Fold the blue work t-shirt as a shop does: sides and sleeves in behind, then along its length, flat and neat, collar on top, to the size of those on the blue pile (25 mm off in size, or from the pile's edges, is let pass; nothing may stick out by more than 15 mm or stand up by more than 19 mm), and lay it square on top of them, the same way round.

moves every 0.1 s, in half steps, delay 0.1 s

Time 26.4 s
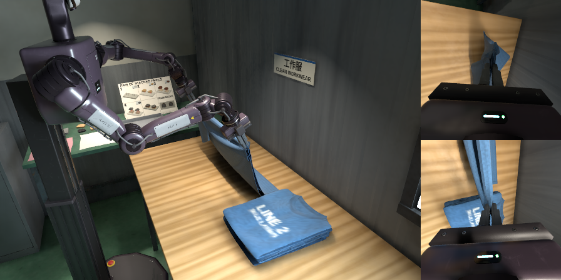C526 R527639516539591516584458535003e421609484 L468639659539591516584458534005e369556649

hold
hold
hold
hold
hold
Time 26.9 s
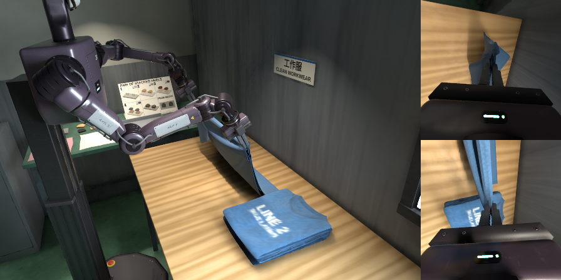C526 R527639516539591516584458535003e421609484 L468639659539591516584458534005e369556649

hold
hold
hold
R496502496 L493500496
R492506494501502499500 L490506496501500499500
R487510493 L487510493
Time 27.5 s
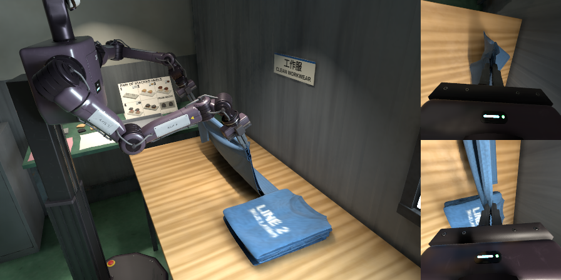C526 R527640516539591516584458535003e420610484 L468640659539591516584458534005e368555649

R483514491500500497500e486510491 L483514491501500499500
R482518490e482514487 L482518490
R479522490501500499500e479516487 L479522490
R476526490503500497500e475518488 L476524490502500496500
R473530487e471518487 L473526490
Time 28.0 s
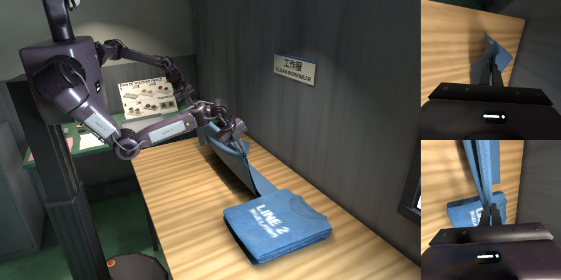C526 R523645514540590517583456534003e414614481 L464645657540590517583457534005e365554649

R469530485502500496500e469518485 L468530487
R468530484 L466532485501500499500
R468532484 L468532484503500497500
R468532484501500499500 L469530485
R466532485502500496500 L466530485500500497500
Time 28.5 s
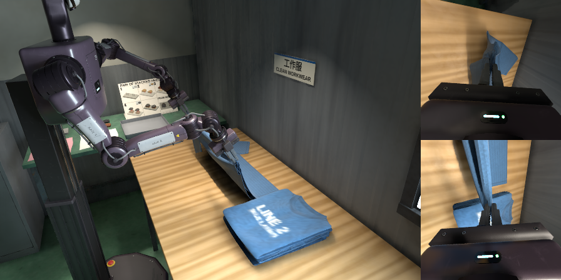C526 R514654510542589517582454534003e403619478 L455655654542589518582454533005e361553649

R466532485 L466530485502500496500
R465530484 L464530485
R465530484501502499500 L464530485
R465532484502502496500 L465528484500500497500
R465530484 L465528484502500496500
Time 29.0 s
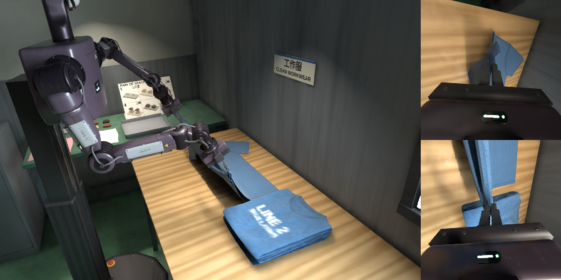C526 R505664507544588518581452533003e391622476 L446664650544588518582453533005e359552649

R465530484 L465528484
R465530484501500499500 L465530484
R465530484503500497500 L465528484501500499500
R465528484502500496500e464502485 L462528484503500497500
R465528484e468504472 L462528484502500496500
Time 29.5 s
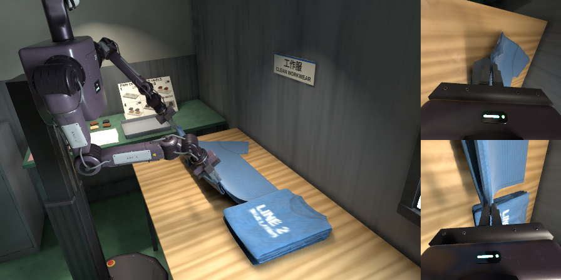C526 R496672503546587519580450532003e380623475 L437672646546587519580450533005e358553649

R464530482e468502481 L464528482
R464528482503500497500e466498491 L464526482501500499500
R465528484502500496500e465496495 L464526485503500497500
R464528485e466496496 L464528485
R464528485500500497500e466496496 L462528484502500496500
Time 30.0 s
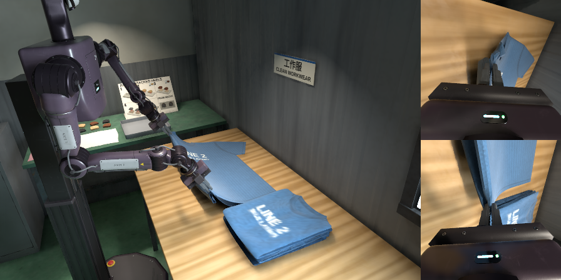C526 R486681499548585519579448532003e370622472 L427681642548586520579448532005e359556649

R464530482502500496500e468494495 L464528485
R464530482 L464528485
R464530482503500497500 L464528482503500497500
R464530482 L464528482
R464528485502500496500 L462528484502500496500
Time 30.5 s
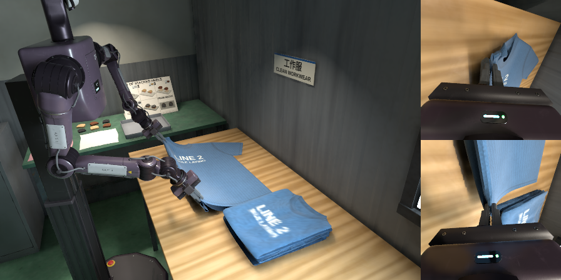C526 R476689495550584521578446531003e361620471 L417689638550584521578446532005e360562648

R464526482 L462526484e510524496
R461526482500500497500 L462526484502500496500
R461526482502500496500 L465524484
R462524484 L458522482501498499500
R461520482 L459518484503498497500
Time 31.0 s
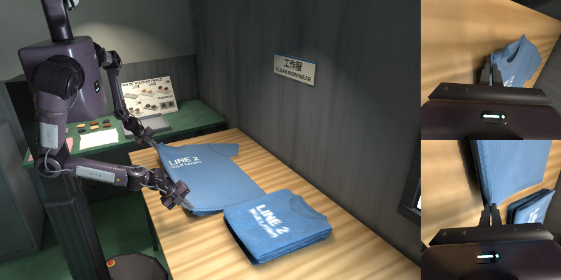C526 R466697491553582521576443531003e353618469 L407697634552583521576444531005e361570646

R459518481501500499500 L458518482
R459518481 L458516482
R461516482 L461514482
R461514482 L462512481
R465510484 L465510484
